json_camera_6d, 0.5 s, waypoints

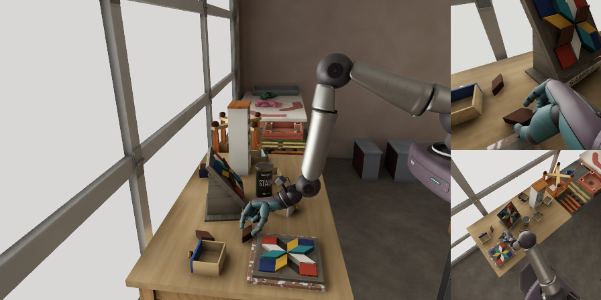R 74 254 1021, -49 86 -16, -66 -24 71, 23, tips 15 20 124, 15 72 126, 6 44 74, -10 40 66, -21 39 59. Base. Camera 628, -4 -94 -35
{"arm": {"position": [0.074, 0.254, 1.021], "rotation": [-0.577, -0.449, -0.682, -0.656, -0.242, 0.715], "gripper": 0.023, "thumb": [0.015, 0.020, 0.124], "index": [0.015, 0.072, 0.126], "middle": [0.006, 0.044, 0.074], "ring": [-0.010, 0.040, 0.066], "little": [-0.021, 0.039, 0.059]}, "base": [0.000, 0.000, 0.000]}

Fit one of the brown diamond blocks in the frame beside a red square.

{"arm": {"position": [0.073, 0.256, 1.020], "rotation": [-0.578, -0.449, -0.681, -0.655, -0.242, 0.716], "gripper": 0.001, "thumb": [0.016, 0.029, 0.123], "index": [0.016, 0.061, 0.124], "middle": [0.006, 0.044, 0.074], "ring": [-0.010, 0.040, 0.065], "little": [-0.021, 0.039, 0.058]}, "base": [0.000, 0.000, 0.000]}
